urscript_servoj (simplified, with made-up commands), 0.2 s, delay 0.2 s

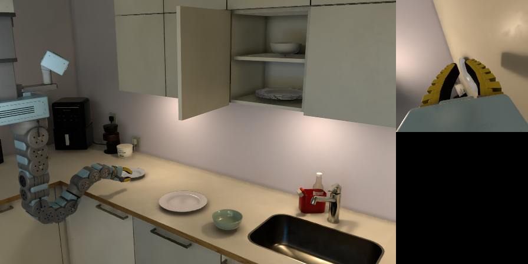R joints -1 -1 -3 35 -2 -24 -97, 683 12 973, 91 2 -41, -41 -4 -91, 17. Torso joints 269. Base. Camera -685 -1608 1789, 75 60 -26, 62 -78 -1
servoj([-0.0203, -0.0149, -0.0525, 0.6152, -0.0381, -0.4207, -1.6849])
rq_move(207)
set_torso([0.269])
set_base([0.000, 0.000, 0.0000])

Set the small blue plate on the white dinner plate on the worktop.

servoj([-0.1539, -0.0059, -0.0600, 0.6047, -0.0356, -0.4358, -1.6858])
rq_move(210)
